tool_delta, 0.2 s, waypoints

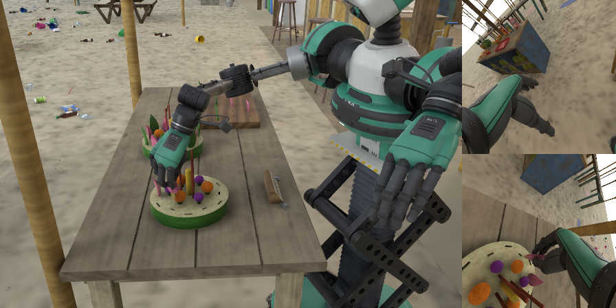R -151 514 859, -16 95 27, -44 17 -88, 2, tips 15 37 124, 24 54 126, 6 55 126, -10 42 59, -22 41 54. L 255 331 501, 1 100 0, 73 0 68, 96, tips 15 12 123, 21 -106 124, 4 -106 125, -13 -107 122, -28 -104 102. Base. Camera 612, 0 45 89, 100 0 0

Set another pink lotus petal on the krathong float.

R504503516500500500498t500505499i499497499m500497499r500500500l500500500 L500500500 B500500500
